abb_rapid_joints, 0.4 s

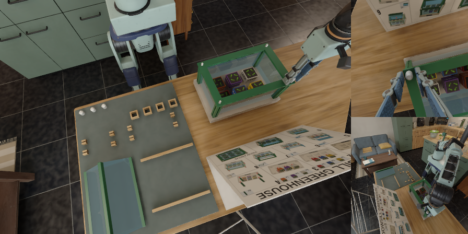R joints -51 64 -27 44 25 76 33, 540 453 172, 1 1 -100, 0 -100 -1, 30. Torso joints 415. Base. Camera 749 -22 673, -37 7 -93, 30 95 -4
MoveAbsJ [-51.5,63.6,-27.3,43.9,24.9,75.9,32.5], vmax, fine, tool0;
g_MoveTo 30.2;
Set_torso [415.2];
Set_base [0.0,0.0,0.0];

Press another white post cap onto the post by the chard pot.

MoveAbsJ [-51.4,63.1,-27.3,43.3,24.7,77.0,32.7], vmax, fine, tool0;
